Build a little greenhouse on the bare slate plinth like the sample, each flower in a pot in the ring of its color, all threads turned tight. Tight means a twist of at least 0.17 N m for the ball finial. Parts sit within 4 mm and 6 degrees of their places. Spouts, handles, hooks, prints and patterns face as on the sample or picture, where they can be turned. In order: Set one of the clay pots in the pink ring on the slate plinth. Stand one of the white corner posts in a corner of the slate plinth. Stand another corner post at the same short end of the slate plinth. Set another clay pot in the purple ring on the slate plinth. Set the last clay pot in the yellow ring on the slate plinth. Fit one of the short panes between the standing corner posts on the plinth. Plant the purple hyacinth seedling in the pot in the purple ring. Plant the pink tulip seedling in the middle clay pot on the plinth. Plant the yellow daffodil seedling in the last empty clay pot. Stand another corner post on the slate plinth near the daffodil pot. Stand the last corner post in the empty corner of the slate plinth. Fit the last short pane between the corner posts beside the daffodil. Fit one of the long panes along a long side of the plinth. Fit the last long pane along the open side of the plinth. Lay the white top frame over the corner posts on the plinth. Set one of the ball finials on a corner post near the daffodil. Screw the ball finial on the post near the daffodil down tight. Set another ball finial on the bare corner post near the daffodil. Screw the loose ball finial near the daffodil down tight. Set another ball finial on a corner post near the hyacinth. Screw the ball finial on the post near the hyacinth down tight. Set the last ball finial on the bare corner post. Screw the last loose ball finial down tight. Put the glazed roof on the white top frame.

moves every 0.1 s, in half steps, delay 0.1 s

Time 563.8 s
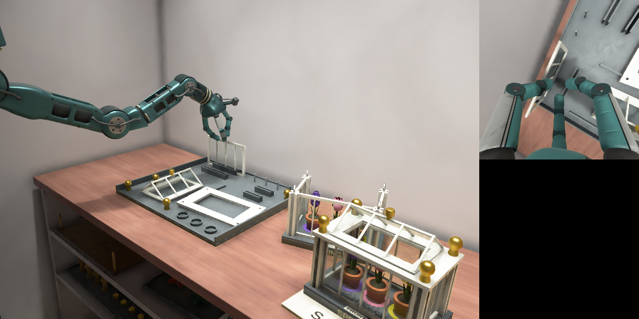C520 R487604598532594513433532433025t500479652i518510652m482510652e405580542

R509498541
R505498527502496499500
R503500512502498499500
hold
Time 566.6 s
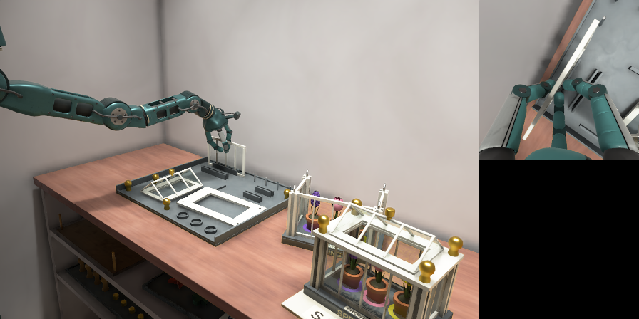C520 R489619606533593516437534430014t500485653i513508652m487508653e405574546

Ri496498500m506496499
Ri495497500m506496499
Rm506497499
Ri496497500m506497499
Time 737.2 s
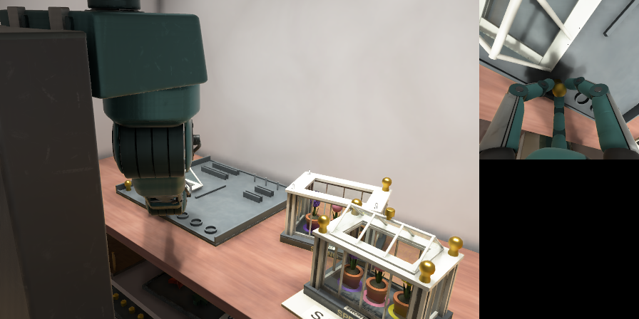C520 R446637524517599500583486446021t500482653i517510653m483510653e460598453

Rt500508496i490494495m509495495
Rt500507497i492495496m507496496
hold
hold
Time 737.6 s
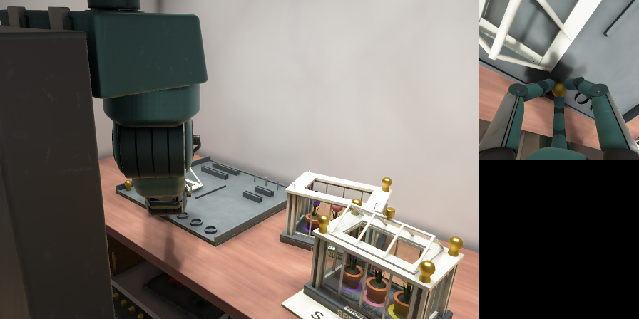C520 R447637524517599499583486446019t500482652i516509652m484509652e460598453

hold
hold
R500498500
R500490500e500492500
R500480500e500480500
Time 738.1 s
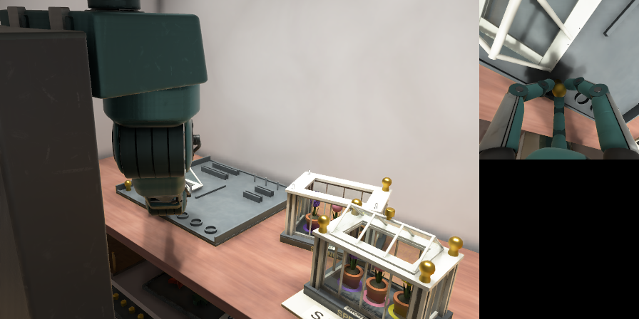C520 R447637524517599499583486446019t500482652i516509652m484509652e460598453

R500470500e500470500
R500464500e500462500
R500456500t500507497i491495496m508495497e500456500
R500446500i490494495m509495496e499452503
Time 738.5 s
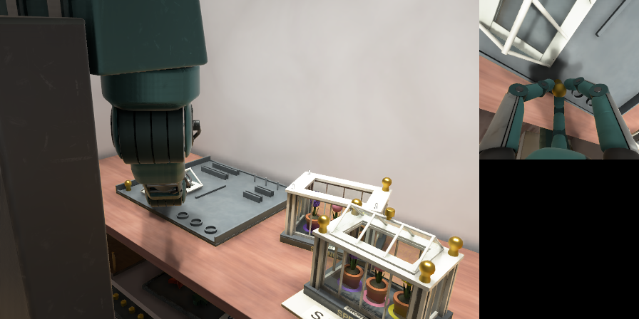C520 R446630524517599499583486446019t500482652i516509652m484509652e460592453

R499446498t500508496i489494494m510494495e499454503
R499452498e500456500
R500454500e500456500
R502458499i490494495e500456500
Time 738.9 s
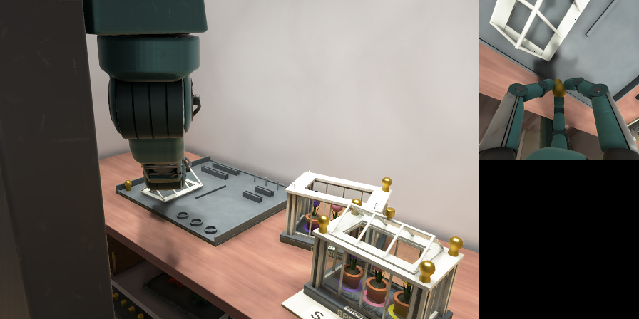C520 R446619524517599499583486446019t500483652i516509652m485509652e460583453

R502454499e500456500
R500456500e500456500
R500456500e498456501
R500458500e500456500
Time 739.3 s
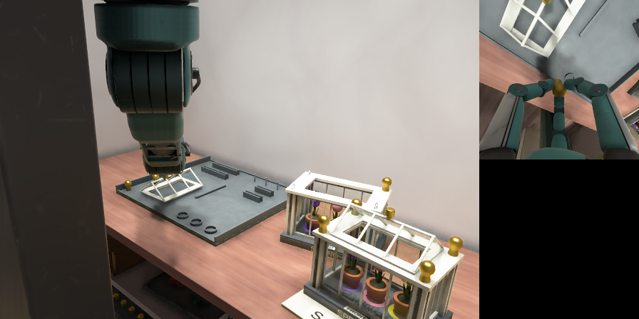C520 R446610524517599499583486446019t500482652i516509652m485509652e460573453

R500456500e500456500
R500454500e500456500
R500456500e500456500
R500456500e500456500
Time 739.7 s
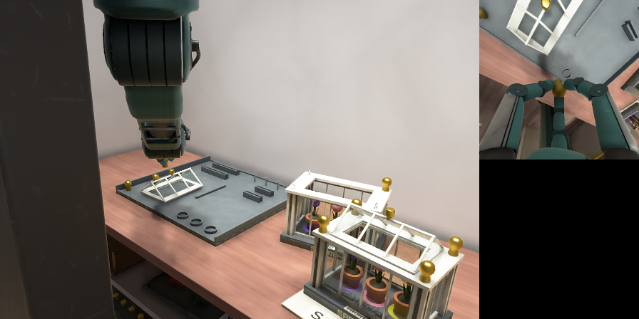C520 R446600524517599499583486446019t500483652i516509652m485509652e460564453

R500456500e500456500
R500456500e500458500
R500460500e500460500
R501462497e500460500
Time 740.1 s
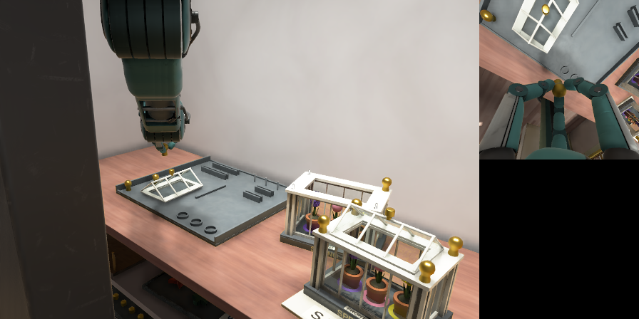C520 R446591524517599500583486446019t500483652i516509652m485509652e460555453

R501456497e500456500
R500452500e500454500
R500454500e498454501
R500456500e500456500
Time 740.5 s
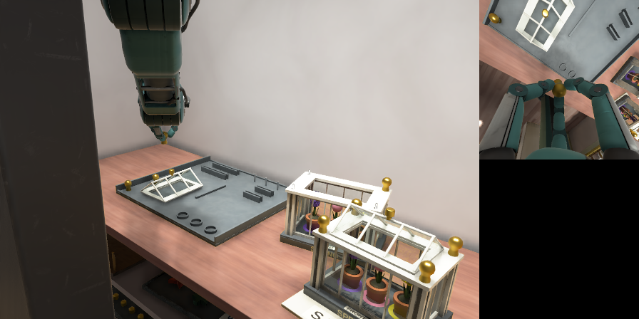C520 R446582524516599500583486446019t500483652i516509652m485509652e460546453

R500458500e500456500
R500466500e501458497
R500476500e501468497
R502486499e499482498
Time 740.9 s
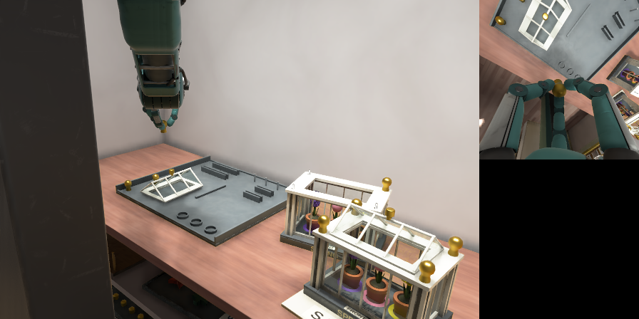C520 R446574524516599499583486446019t500483652i516509652m485509652e460537453

hold
hold
R500498500
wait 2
R510500494
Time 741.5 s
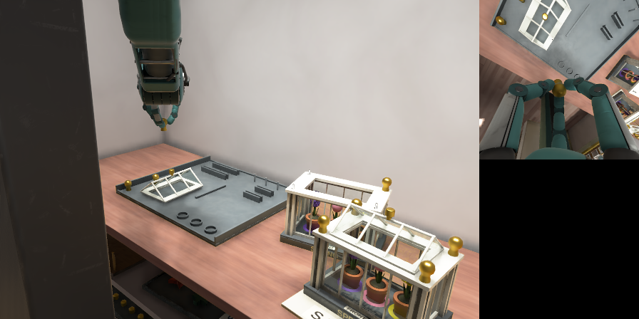C520 R447573524517599499583486446019t500483652i516509652m485509652e460535453

R525502487
R549504477
R569508467
R587510459
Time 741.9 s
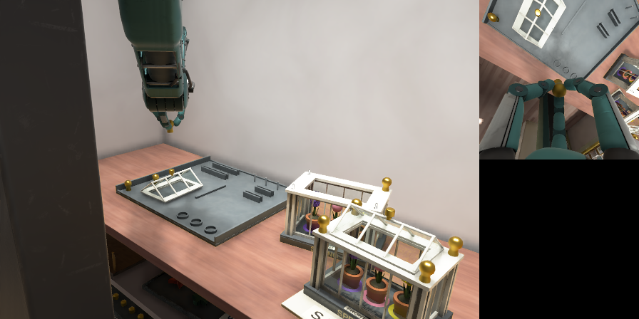C520 R453574521517599500583486446019t500482652i516509652m485509652e463537451

R597512452499498498500
R601512450
R601514450
R602514452
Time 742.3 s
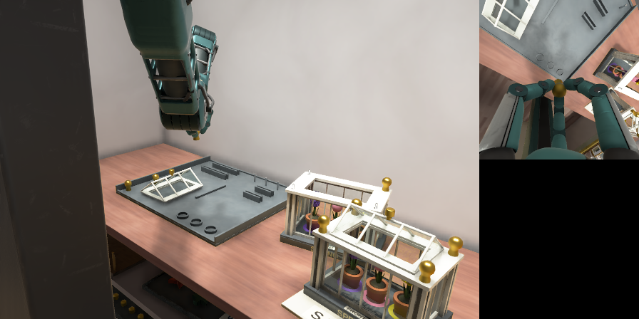C520 R474577511517599500584486447018t500483652i516509652m485509652e473545443

R600512453
R600512453498498501500
R601514450
R601514450499498498500
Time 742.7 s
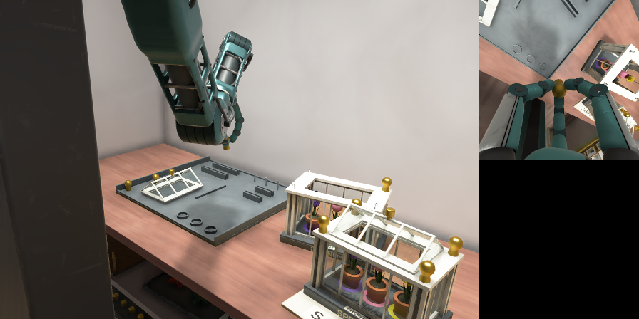C520 R495580501516599500584486448018t500483652i516509652m485509652e483550436

R599512451501500497500
R599512451505500497500
R599512451510498494500
R601514450513498490500
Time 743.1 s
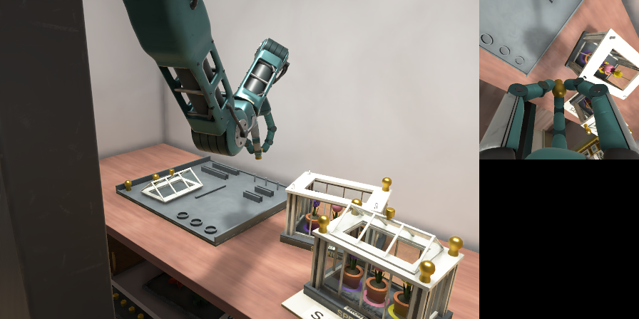C520 R516583491518598503584486448018t500483652i516509652m485509652e491552429

R601512450512500488500
R599512451508500490500
R599512451506500491500
R600514453502500492500i491493495m509494495
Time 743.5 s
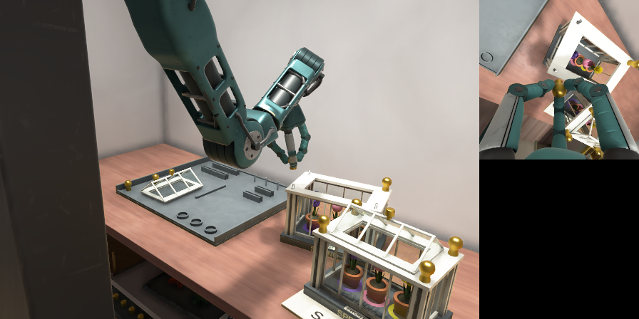C520 R537585480524596511584485447018t500483652i516509652m485509652e498555420

R600514453500500493500i491493495m509494495
R600512453497498495500i491493495m509494495
R599512451i491493495m509494495
R599512454494500501500i491493495m509494495
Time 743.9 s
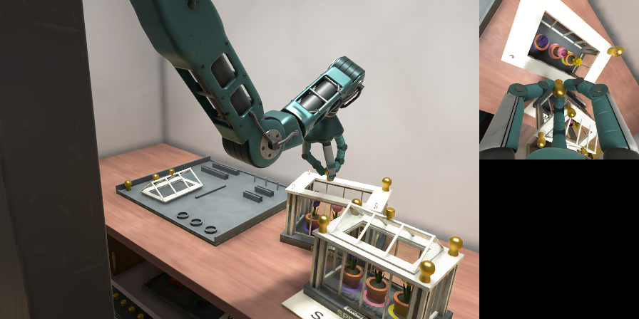C520 R558588470528596511584482448018t500483652i516509652m485509652e507553416

R595512456491500505500i491493495m509494495
R582514462490500506500i491493495m509494495
R567520468491500508500i491493495m509494495
R546520479492500507500i491493495m509494495
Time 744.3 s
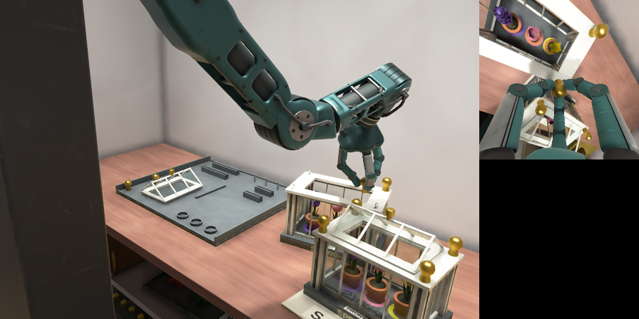C520 R577592461524597505584482449018t500483652i515509652m485509652e520544416

R528514488492500507500i491493495m509494495
R513508494494500506500i491493495m509494495
R505502497497500507500i491493495m509494495
R502500499498500504500t500507497i493494496m507495496
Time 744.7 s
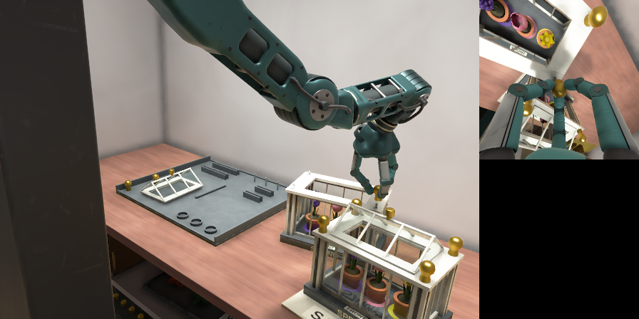C520 R582595459518598501585484450018t500483652i516509652m485509652e528535418

Rt500506498i494495497m505496497
Ri494495497m506495497
R497500499i494495497m506495497
Ri494495497m506495497
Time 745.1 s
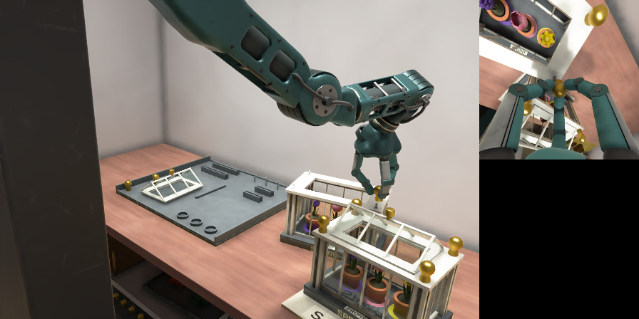C520 R582595459517598500585485450019t500483652i516509652m485509652e530534418

Ri494495497m506495497
Ri494495497m506495497
Ri494495497m506495497
Ri494495497m506495497
R500500500502500503500i494495497m506495497
R503502501502500508500i494495497m506495497
R503504501505500511500t500506497i494495497m506495497
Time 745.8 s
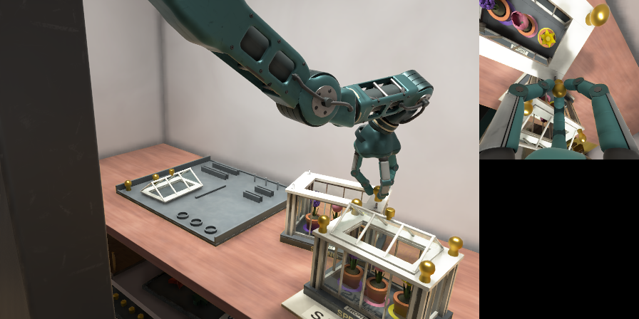C520 R582595459516599500586486450019t500483652i516509652m485509652e530534418

R503506501504500514500i494495497m506495497
R503512501503500510500i494494497m506495497
R501514502i494494497m506495497
R497516499501500502500i494494497m506495498
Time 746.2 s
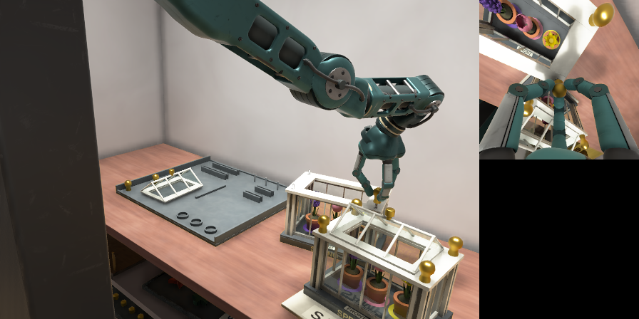C520 R583597459508600503586494450019t500483652i516509652m485509652e535526419

R500512500i494494497m506495498
R500508500t500507497i493494496m507494496
Ri492493495m508494495
R500502500t500508496i491492495m509493495
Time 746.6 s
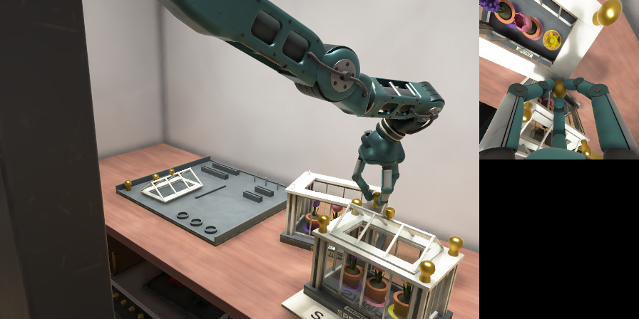C520 R582599459508600503586495450019t500483652i516509652m485509652e536523419

Ri491492495m509493495
Ri491492495m508493495
Ri491492495m508493495
Ri491492495m508493496
Ri491492495m508493496
R500500500500502500500i491492495m508493496
R500502500500512500500i491492495m509493496
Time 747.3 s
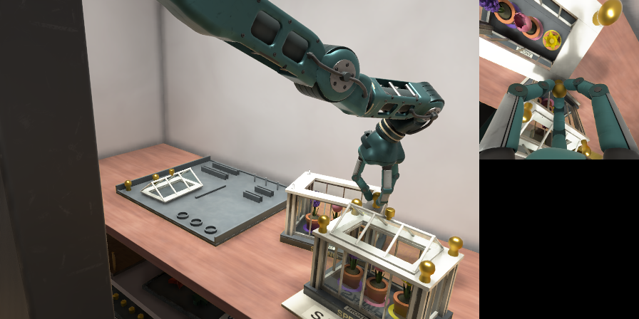C520 R582599459508600503586495450018t500483652i515509652m485509652e536524419

R500502500500526500500i491492495m509493496
R500500500500544500500i491492495m509493495
R500502500500560500500i491492495m508493495
R500502500500582500500i491492495m508493495
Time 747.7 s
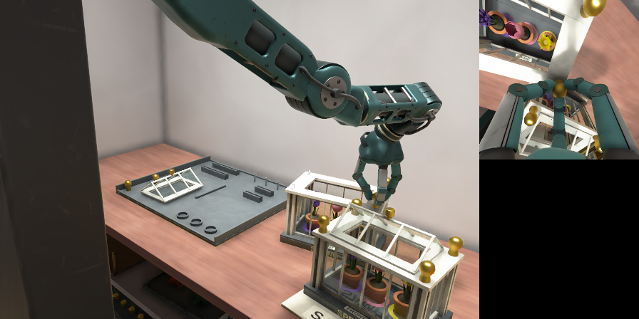C520 R582599459508600501573495431018t500483652i515509652m485509652e533530417

R500502500499602498500i491492495m508493495
R500502500499612498500i491492496m508493496
R502502499502612499500i491492495m508493496
R502502499502612499500i491492495m508493496
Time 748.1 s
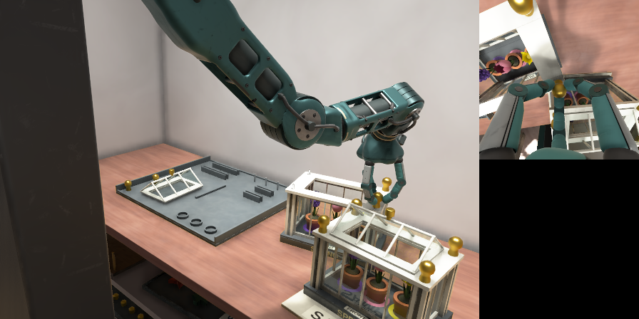C520 R582599459507600495509494401018t500483652i515509652m485509652e523543414

R502502499501610497500i491492495m508493496
R502502499499594498500i492492495m508493495
R502502499499572498500i492492495m509493495
R500500500500540500500i492492495m509493495
